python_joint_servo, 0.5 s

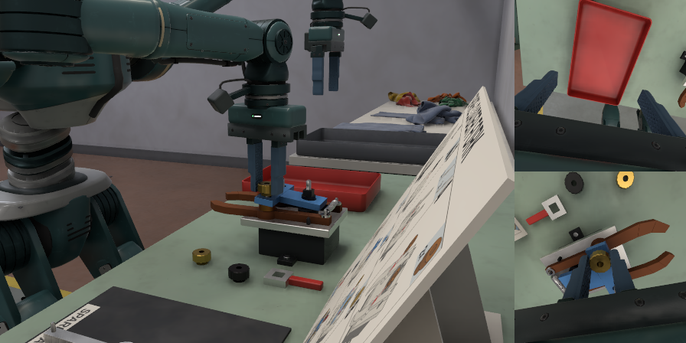R joints 90 21 -94 91 -90 87 -7, 464 -45 107, 0 0 -100, -98 21 0, 27. L joints -40 132 40 99 120 -78 34, 458 299 231, 0 0 -100, 0 -100 0, 110. Torso joints 426. Base. Camera 727 -672 294, -40 89 -24, 91 40 -2
right.servo_j([1.567, 0.362, -1.635, 1.597, -1.573, 1.510, -0.130])
right.gripper.move(0.027)
left.servo_j([-0.707, 2.309, 0.703, 1.728, 2.089, -1.359, 0.594])
left.gripper.move(0.110)
torso.move(0.426)
base.move(0.000, 0.000, 0.000)

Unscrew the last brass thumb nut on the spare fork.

right.servo_j([1.567, 0.364, -1.633, 1.598, -1.572, 1.509, -1.313])
right.gripper.move(0.017)
